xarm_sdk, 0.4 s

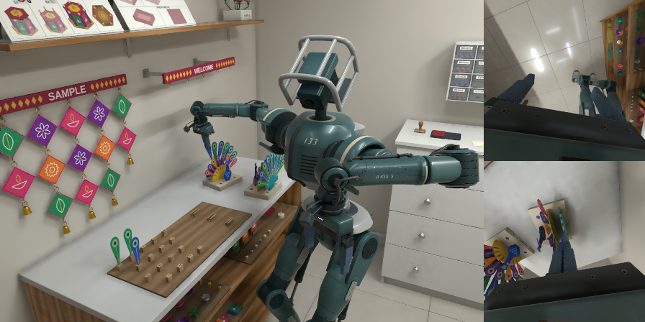R 126 -733 979, -23 -8 -97, 28 -96 1, 1. L 362 408 1081, 0 0 -100, 0 -100 0, 110. Base. Camera 908 971 1632, -46 -80 -37, -86 51 -3
right.set_servo_cartesian([125.7, -733.2, 979.4, 179.2, 13.8, 15.8])
right.set_gripper_position(11)
left.set_servo_cartesian([361.6, 408.4, 1080.8, 180.0, 0.0, 0.0])
left.set_gripper_position(850)
base.move(0.0, 0.0, 0.0)

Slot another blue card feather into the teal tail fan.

right.set_servo_cartesian([124.8, -733.2, 969.3, 179.1, 14.3, 15.3])
right.set_gripper_position(3)
base.move(-0.1, 0.1, 0.0)
